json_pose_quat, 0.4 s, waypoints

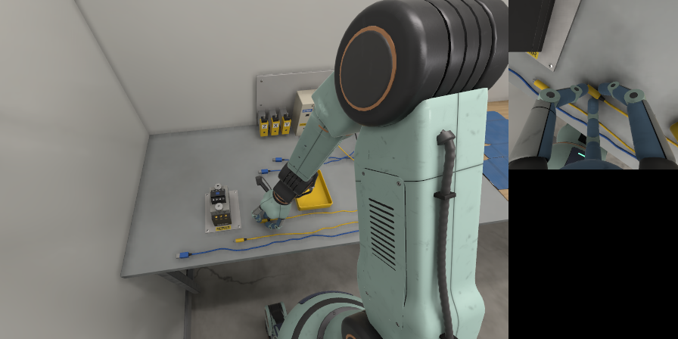R 321 125 868, -1 29 -96, 1 -96 -29, 19, tips 0 -17 146, 15 9 147, -15 8 147. Base. Head -8 54. Camera 43 200 1542, 58 -8 -81, -14 -99 0
{"arm": {"position": [0.321, 0.125, 0.868], "rotation": [0.148, -0.989, -0.006, 0.003], "gripper": 0.019, "thumb": [0.000, -0.017, 0.146], "index": [0.015, 0.009, 0.147], "middle": [-0.015, 0.008, 0.147]}, "base": [0.000, 0.000, 0.000], "head": [-0.140, 0.940]}

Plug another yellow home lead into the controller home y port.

{"arm": {"position": [0.321, 0.131, 0.866], "rotation": [0.147, -0.989, -0.007, 0.003], "gripper": 0.018, "thumb": [0.000, -0.017, 0.147], "index": [0.013, 0.007, 0.147], "middle": [-0.013, 0.007, 0.147]}}
